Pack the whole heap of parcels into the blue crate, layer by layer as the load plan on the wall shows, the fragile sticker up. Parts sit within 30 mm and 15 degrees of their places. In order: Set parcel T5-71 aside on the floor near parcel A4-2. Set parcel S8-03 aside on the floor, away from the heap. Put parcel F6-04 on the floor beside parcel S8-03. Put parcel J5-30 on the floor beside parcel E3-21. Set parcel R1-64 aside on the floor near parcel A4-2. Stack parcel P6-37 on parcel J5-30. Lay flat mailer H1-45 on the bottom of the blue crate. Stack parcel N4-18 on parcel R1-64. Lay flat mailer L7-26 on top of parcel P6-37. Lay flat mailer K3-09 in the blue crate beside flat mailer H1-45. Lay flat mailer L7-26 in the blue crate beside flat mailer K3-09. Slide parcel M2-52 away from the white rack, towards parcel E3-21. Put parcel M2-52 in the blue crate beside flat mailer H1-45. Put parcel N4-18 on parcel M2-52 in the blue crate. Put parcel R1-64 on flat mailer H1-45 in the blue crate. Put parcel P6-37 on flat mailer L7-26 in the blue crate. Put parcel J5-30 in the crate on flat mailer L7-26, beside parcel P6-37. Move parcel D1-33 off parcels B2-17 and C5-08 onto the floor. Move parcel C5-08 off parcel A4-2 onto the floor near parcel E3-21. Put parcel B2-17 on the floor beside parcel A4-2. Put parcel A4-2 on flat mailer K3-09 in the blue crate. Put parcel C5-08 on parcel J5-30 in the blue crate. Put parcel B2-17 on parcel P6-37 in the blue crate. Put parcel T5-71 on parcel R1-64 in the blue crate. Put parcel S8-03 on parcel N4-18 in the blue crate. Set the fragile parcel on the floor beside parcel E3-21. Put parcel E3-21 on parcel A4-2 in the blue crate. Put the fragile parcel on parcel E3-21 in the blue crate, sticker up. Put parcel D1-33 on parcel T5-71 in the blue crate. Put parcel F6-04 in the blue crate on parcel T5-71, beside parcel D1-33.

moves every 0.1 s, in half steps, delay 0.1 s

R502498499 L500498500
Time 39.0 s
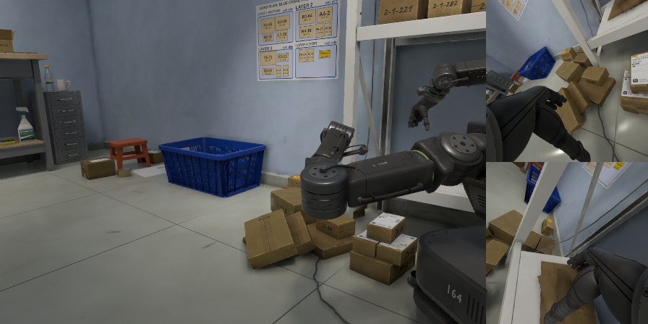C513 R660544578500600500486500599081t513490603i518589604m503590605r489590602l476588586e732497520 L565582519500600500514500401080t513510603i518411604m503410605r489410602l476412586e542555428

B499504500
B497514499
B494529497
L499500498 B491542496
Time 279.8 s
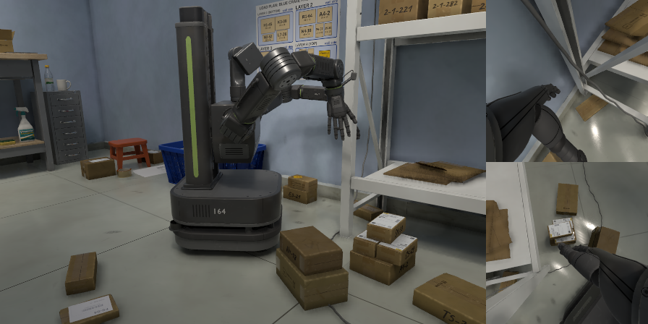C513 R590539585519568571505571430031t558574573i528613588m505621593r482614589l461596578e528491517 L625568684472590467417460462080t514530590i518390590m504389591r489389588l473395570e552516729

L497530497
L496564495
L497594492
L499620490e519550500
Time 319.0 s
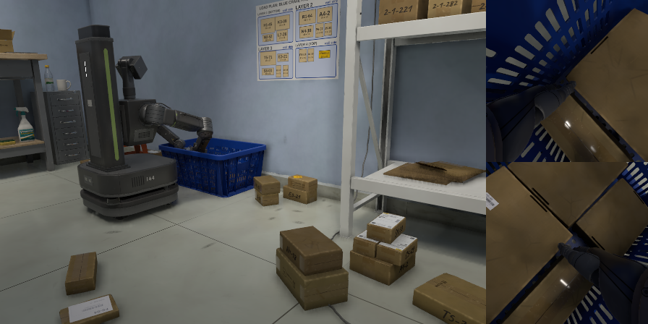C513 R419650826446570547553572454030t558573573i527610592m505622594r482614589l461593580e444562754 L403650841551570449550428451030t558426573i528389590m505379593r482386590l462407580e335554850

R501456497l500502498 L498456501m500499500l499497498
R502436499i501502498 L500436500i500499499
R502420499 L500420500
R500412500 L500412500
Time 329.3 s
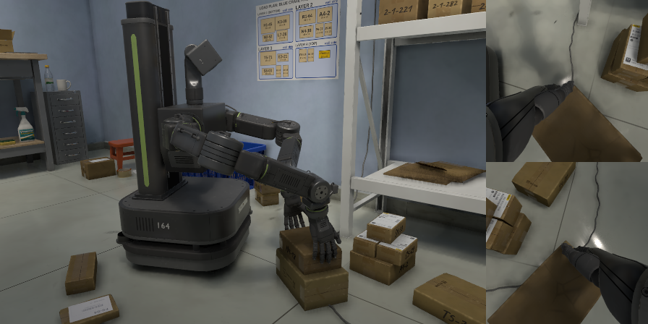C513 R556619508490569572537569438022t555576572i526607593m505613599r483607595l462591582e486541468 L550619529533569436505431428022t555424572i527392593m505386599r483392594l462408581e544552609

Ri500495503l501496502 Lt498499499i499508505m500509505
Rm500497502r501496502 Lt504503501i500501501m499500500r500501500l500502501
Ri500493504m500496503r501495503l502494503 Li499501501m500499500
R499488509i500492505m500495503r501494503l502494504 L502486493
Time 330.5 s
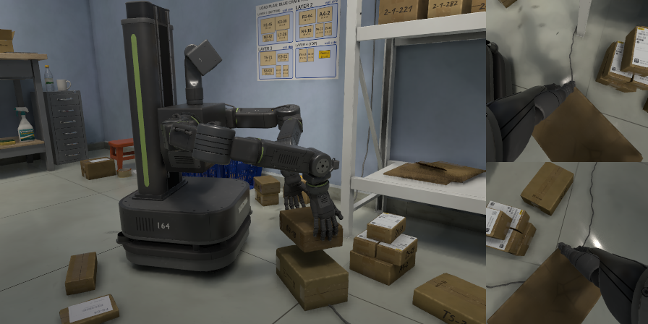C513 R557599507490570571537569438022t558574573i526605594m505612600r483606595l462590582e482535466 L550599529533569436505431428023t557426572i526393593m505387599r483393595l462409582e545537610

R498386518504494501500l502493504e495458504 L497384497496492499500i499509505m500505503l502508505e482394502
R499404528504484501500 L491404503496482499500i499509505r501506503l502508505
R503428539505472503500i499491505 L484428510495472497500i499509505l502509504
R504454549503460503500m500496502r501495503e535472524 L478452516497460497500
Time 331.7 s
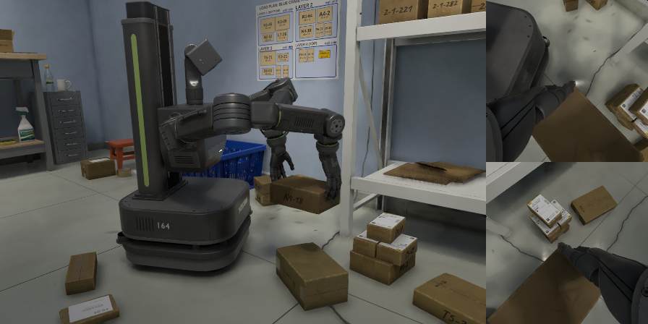C513 R559576524454570555564569467022t558574573i526606594m505612600r483605596l462590583e494519476 L541576539561570463542432440022t557426572i527394595m505388601r483395596l462411583e539511608

R493488572503448503500r501495503e543474553 L487486517496444495500e478468486
R491488573503448503500e543480553 L489486516497446497500e479470488
R489488573503448503500e541482554 L491486518496446495500i498511505e480472490
R488488571501450504500l502491504e540482556 L493486517496446495500m499503502e480474492
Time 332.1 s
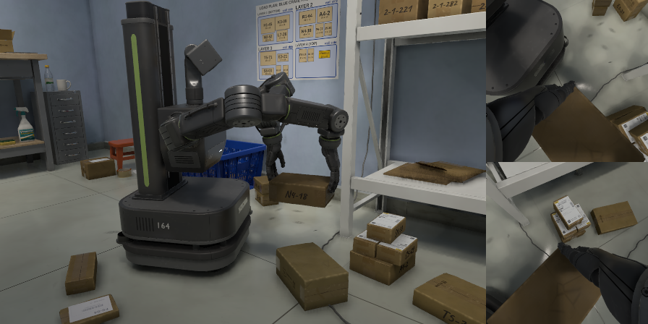C513 R559574533441570540571569486022t558574573i526605594m505612600r483605596l462589583e501515483 L538574543569570482557432454021t557426572i527395594m505388601r483395596l462411583e536506606

R486490570502450506500i498489506m500497502e537486555 L496486518496446495500e483476493
R486490559502458506500e532490546 L499488515496454495500m499503501e485480494
R484492547502468506500 L502492512498464494500i499511506e491486497
R486496532502480506500i499489506 L507494508498476494500e493490498
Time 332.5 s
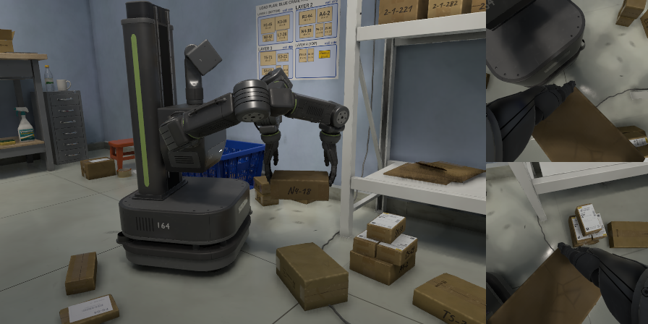C513 R559572542433570524573569504022t558574573i526605595m505611601r483605596l462589583e506512492 L535572546572570499566432470021t557426572i526395594m504388600r483395596l462411583e533503604

Li499512506
Lm500503502r500504503
hold
Rr500496503 Li499512507l503509504
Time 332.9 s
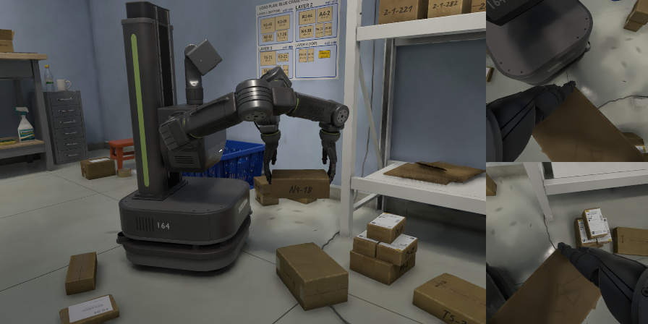C513 R558572544431570520572569510022t558574573i526605595m505611601r483605596l462589583e508512494 L535572547572570504568431475021t557426572i526395594m504388600r483395596l462411583e532501604

Ri498488505m500498501
Li498513507
Lr501504502 B499502502
Rr501496502l503491505 Ll502508504 B497507507
B495514515
Ri499489506 B492521522
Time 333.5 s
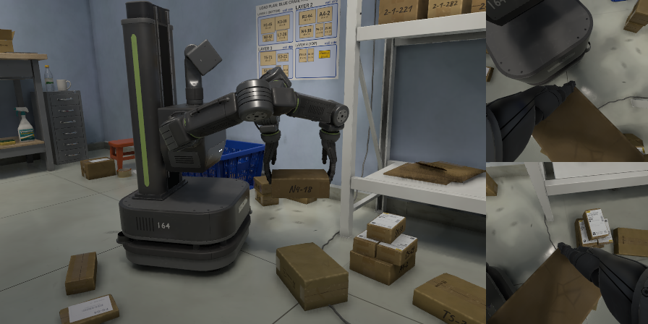C513 R559572546431570519572569510022t558574573i526605594m504612600r483605596l462589583e509512496 L535572548571570505569432475021t557426572i526395595m505389600r483395596l463411583e532501606

B489528529
Li498513506m500502501 B487534536
Ri499488506r501496502 B484540542
Li498514506r500504501 B482545548
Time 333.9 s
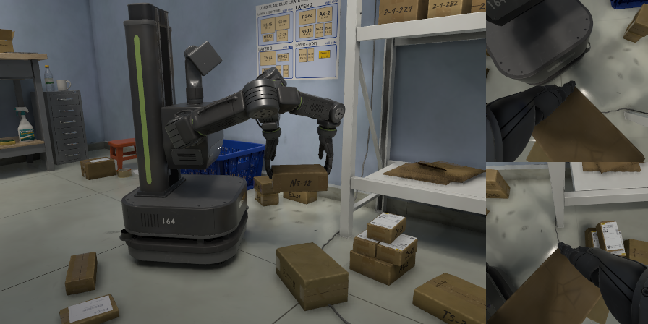C513 R560572567430570514571569516022t558574573i526605594m505612600r483605596l462589583e514512513 L536572568571570511570432481021t557426572i526395595m505389600r483395596l463411583e529501625

R487500504499500504500 B479550553
Rr501496502 B477554558
B475559562
R487500500 Lr501503502l502507504 B474562566
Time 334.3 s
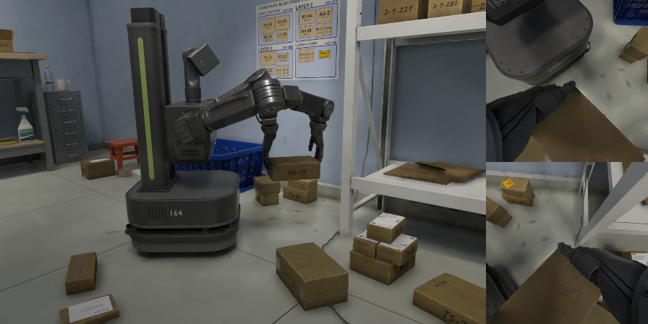C513 R558572607428570502568569526022t558574573i526605595m505612600r483605596l462589583e521512546 L535572604568570521572432492021t557426572i526395594m505389600r483396595l463412583e519501659

B472565569
Lr501502502 B471566572
Rm500498501 B470568574
Lm500501501 B470569574
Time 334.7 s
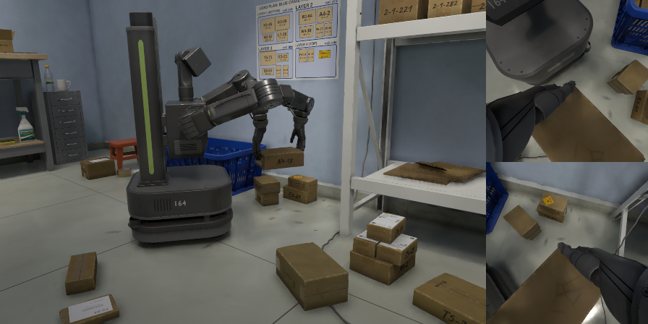C513 R547572657429570488561569539022t558574573i526605595m505612600r483605596l462589583e522512591 L525572650563570534573431506021t557426572i526395594m505389600r483395596l462411583e498501701

Ri499487506 Lr500503502 B469569574
Rl503490505 B470569574
Rm500499501 B470568573
Li499514507m500502501 B472566571
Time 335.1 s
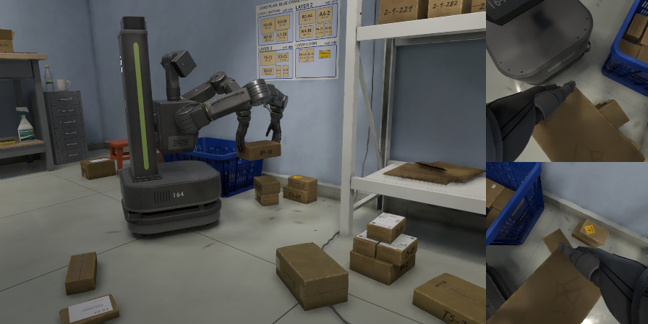C513 R523572709434570473551569552021t558574573i527604595m505611600r483605596l463589583e514512639 L503572697554570547569431522021t557426572i526395594m505388600r483395596l462411583e466501741

B472563568
Rr501497502 B474560564
Ri498488506l502491505 B476557560
Li498515508 B478553556
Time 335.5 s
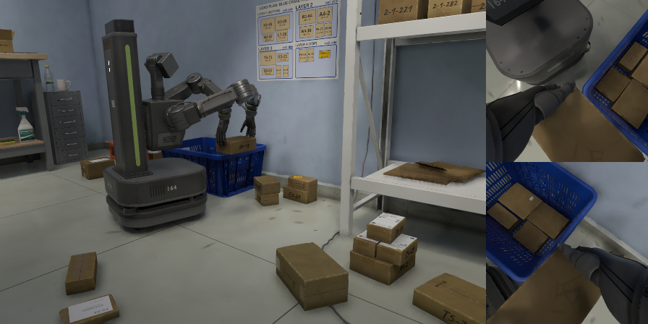C513 R492572751440570461540569561022t558574573i527604595m505612600r483605596l463589583e497512680 L475572735544570557564431535021t557426572i527395594m505388600r483395596l462411583e430501770

B480548552
Ll502508504 B482542546
B485537539
Rl503491504 B488531533
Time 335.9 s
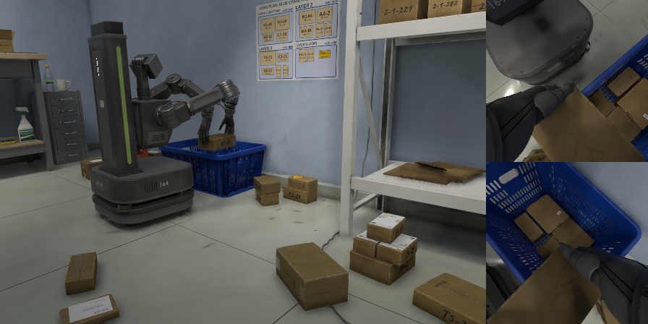C513 R463572778447570452531569566022t558574573i526605595m505612600r483605596l462589583e478512709 L448572760534570563558431545022t557426572i527395595m505388600r483395596l463411583e398501788

Li498516507 B491525526
Ri499488507 B493518519
Rl502491504 B496512512
Rr500497502
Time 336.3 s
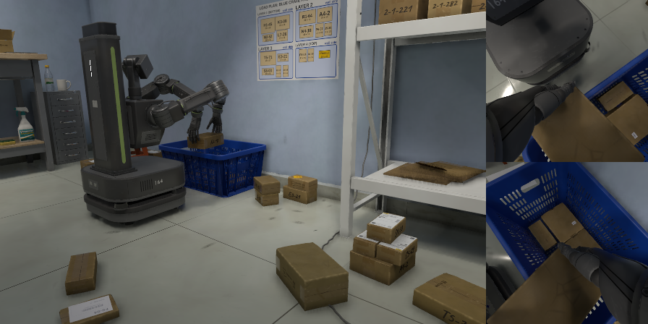C513 R446572791451570448525569568022t558574573i526605595m505612600r483605596l463589583e467512723 L433572771529570565554431549021t557426572i526395595m505388600r483395596l463411583e381501795

hold
Ri498487506
hold
hold
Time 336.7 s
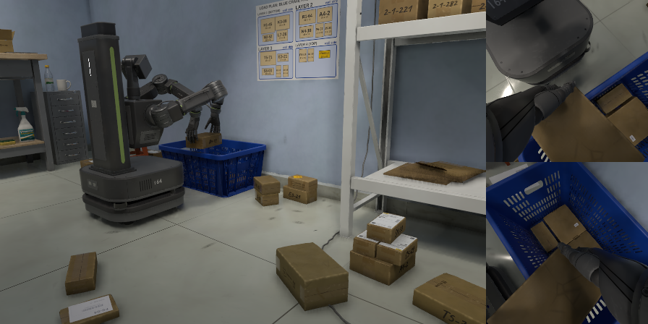C513 R444572792451570448524568569022t558574573i526605595m505612600r483605596l462589583e466512725 L431572772529570566553431550021t557426572i526395595m505388600r483395596l463411583e379501796

R490500495495506504500i499487506 L499498517505504496500
R487502500495512504500 L494500525505510496500
R484502510495524504500 L482500542503520497500
R483504518497534503500r501497502l503491505 L475500557503532497500
